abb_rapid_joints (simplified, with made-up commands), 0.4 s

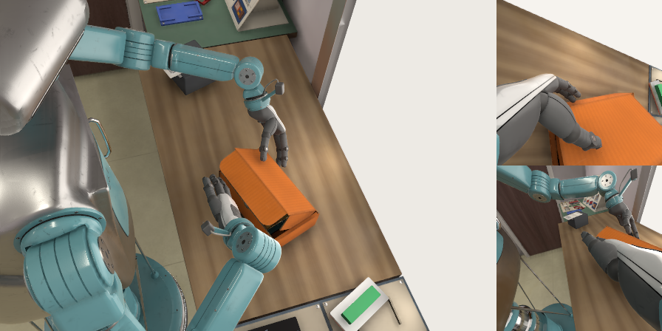R joints 12 31 -21 121 80 -85 10, 277 -81 946, -62 40 -67, 63 77 -12, 30, tips 55 104 74, 27 143 97, 4 154 101. L joints 51 21 -54 69 78 -63 72, 519 22 891, -36 -84 -39, -64 -8 77, 83, tips 15 3 124, 21 -96 125, 4 -96 126. Torso joints 356. Base. Camera 148 -522 1883, 26 47 -84, 92 -39 6
T_ROB_R: MoveAbsJ [11.9,30.7,-21.0,120.8,79.6,-84.6,10.0], v10, fine, tool0;
T_ROB_R: g_MoveTo 29.7;
T_ROB_R: Set_thumb [55.3,103.9,74.2];
T_ROB_R: Set_index [27.0,143.4,97.1];
T_ROB_R: Set_middle [4.3,153.8,101.3];
T_ROB_L: MoveAbsJ [51.3,20.9,-53.7,68.5,77.8,-63.1,71.6], v10, fine, tool0;
T_ROB_L: g_MoveTo 83.5;
T_ROB_L: Set_thumb [15.0,2.8,124.1];
T_ROB_L: Set_index [21.1,-95.9,125.1];
T_ROB_L: Set_middle [4.0,-95.5,125.6];
Set_torso [356.1];
Set_base [0.0,0.0,0.0];

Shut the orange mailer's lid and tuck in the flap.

T_ROB_R: MoveAbsJ [7.5,31.0,-17.3,122.3,77.8,-78.2,-8.0], v50, fine, tool0;
T_ROB_R: g_MoveTo 29.8;
T_ROB_R: Set_thumb [55.3,103.8,74.2];
T_ROB_R: Set_index [27.0,144.0,96.6];
T_ROB_R: Set_middle [4.3,153.4,101.5];
T_ROB_L: g_MoveTo 84.0;
T_ROB_L: Set_thumb [14.8,2.5,124.6];
T_ROB_L: Set_index [20.4,-96.7,125.9];
T_ROB_L: Set_middle [4.0,-96.7,125.6];
